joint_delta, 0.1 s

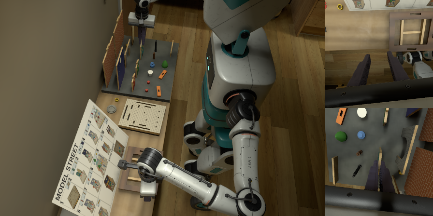R joints 105 71 -110 102 94 -83 -53, 435 -395 107, 0 0 -100, 99 -12 0, 5. L joints 102 88 -95 113 93 -96 25, 359 440 157, 0 0 -100, 0 -100 0, 45. Torso joints 357. Base. Camera 360 806 1207, -3 -57 -82, -100 -3 6

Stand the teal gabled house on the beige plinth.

R505501504501503491500496 B500500500
